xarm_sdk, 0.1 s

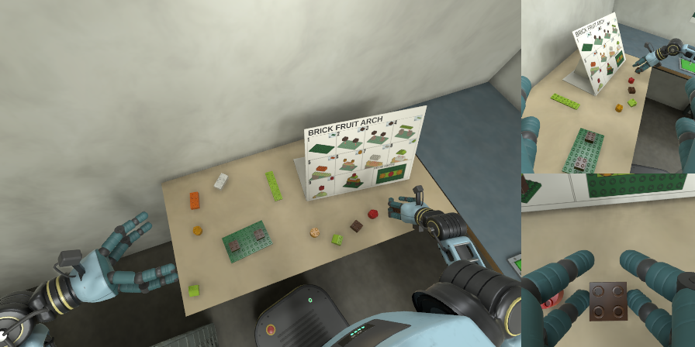R 262 -487 849, 52 -25 -82, -43 -90 1, 18, tips 19 -18 131, 19 17 131, -19 22 132, -19 -22 132. L 449 194 1213, 3 -96 -27, -98 -9 20, 112, tips 19 66 131, 19 -66 131, -19 -66 131, -19 66 131. Base. Camera 256 61 1708, 39 -22 -89, -54 -84 -3
right.set_servo_cartesian([262.0, -487.4, 848.6, 179.6, -35.0, -25.1])
right.set_gripper_position(139)
right.move_thumb(18.6, -17.9, 131.3)
right.move_index(18.6, 16.6, 130.9)
right.move_middle(-18.6, 22.1, 132.0)
right.move_ring(-18.6, -22.2, 132.0)
left.set_servo_cartesian([448.7, 193.8, 1213.3, 144.4, -70.4, -50.9])
left.set_gripper_position(850)
left.move_thumb(18.6, 66.1, 131.0)
left.move_index(18.6, -66.2, 131.0)
left.move_middle(-18.6, -66.2, 131.0)
left.move_ring(-18.6, 66.2, 131.0)
base.move(0.0, 0.0, 0.0)

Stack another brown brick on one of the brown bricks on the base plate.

right.set_servo_cartesian([285.8, -432.7, 852.3, 179.8, -34.8, -12.7])
right.set_gripper_position(156)
right.move_thumb(18.6, -18.5, 131.5)
right.move_index(18.6, 18.3, 131.6)
right.move_middle(-18.6, 16.4, 131.0)
right.move_ring(-18.6, -14.3, 130.0)
left.set_servo_cartesian([448.8, 193.9, 1213.3, 144.6, -70.4, -51.0])
